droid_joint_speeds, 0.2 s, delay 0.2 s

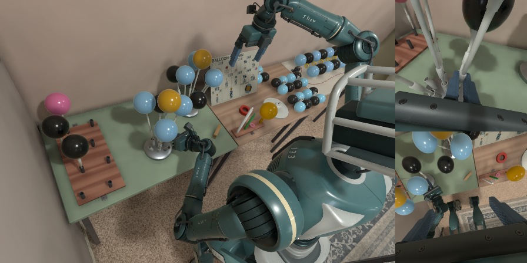R joints 134 11 -112 67 -46 97 -130, 477 -54 469, 0 0 -100, 0 -100 0, 110. L joints 12 15 -40 105 -38 -76 53, 518 173 83, 82 35 -45, 28 -94 -20, 10. Torso joints 305. Base. Camera 43 534 908, 41 -47 -78, -51 -83 23

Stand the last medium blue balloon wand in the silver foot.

[0.00, 0.00, 0.00, 0.00, 0.00, 0.00, 0.00, 0.00, 0.00, 0.00, 0.00, -0.01, -0.02, 0.01, 0.01, 0.75, 0.000, 0.000, 0.000, 0.00]
